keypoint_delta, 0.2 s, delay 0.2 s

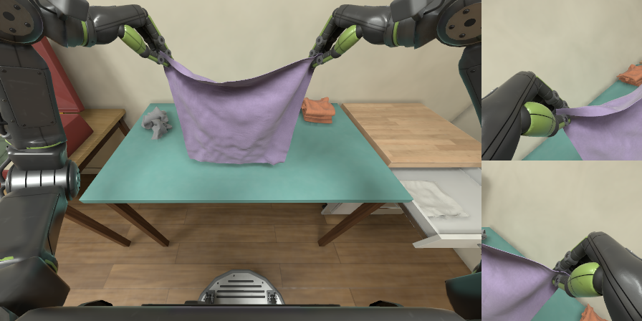R 171 120 418, -35 83 43, -31 -54 78, 0, tips 15 42 125, 21 53 126, 4 49 126, -12 47 122, -27 49 109. L -174 120 420, 36 83 43, -31 54 -78, 0, tips 15 -43 124, 21 -52 126, 3 -49 127, -13 -47 122, -28 -49 110. Base. Head 0 48. Camera 1363, 0 74 67, 100 0 0

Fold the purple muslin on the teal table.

R500500499t502520492i498487495m500494497r500500500l500500500 L500500500t502482493i499513495m501506496r500500500l500500500 B500500500
